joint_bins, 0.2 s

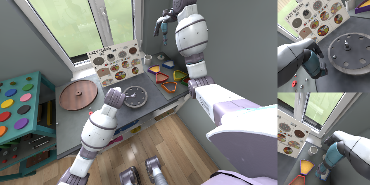R joints 68 32 0 96 33 -99 4, 809 -438 323, -1 0 -100, 100 0 -1, 119, tips 21 -14 152, 30 130 154, 6 130 155. L joints 40 14 -42 123 -7 -96 43, 567 -20 60, 0 1 -100, -100 0 0, 10, tips 24 -36 133, 26 -80 136, 9 -54 93. Torso joints 437. Base. Head -22 56. Camera 202 -27 673, 51 -20 -83, -37 -93 0

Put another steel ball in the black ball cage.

128 128 128 128 128 128 128 255 128 128 128 128 128 128 128 128 128 120 145 138 141 139 132 127 22 128 128 128 128 128 128 128 128 128 128 128 128 128 128 128
